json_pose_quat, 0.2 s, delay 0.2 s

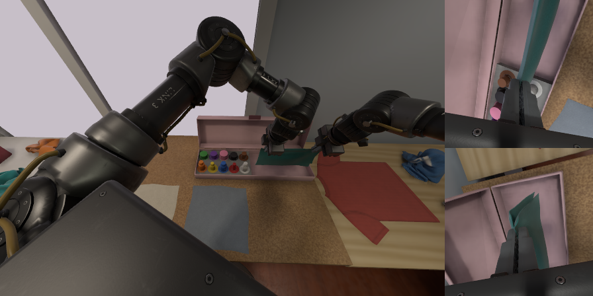R 689 -89 994, 34 19 -92, -81 -44 -39, 2. L 592 89 992, 34 19 -92, -81 -44 -39, 2. Base. Head 30 47. Camera 119 40 1461, 59 34 -73, 50 -87 0
{"right": {"position": [0.689, -0.089, 0.994], "rotation": [0.172, -0.844, 0.498, -0.102], "gripper": 0.002}, "left": {"position": [0.592, 0.089, 0.992], "rotation": [0.170, -0.843, 0.500, -0.102], "gripper": 0.002}, "base": [0.000, 0.000, 0.000], "head": [0.525, 0.819]}

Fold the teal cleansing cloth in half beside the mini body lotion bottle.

{"right": {"position": [0.737, -0.062, 0.985], "rotation": [0.200, -0.837, 0.495, -0.120], "gripper": 0.000}, "left": {"position": [0.640, 0.116, 0.983], "rotation": [0.200, -0.836, 0.496, -0.118], "gripper": 0.005}, "head": [0.524, 0.821]}
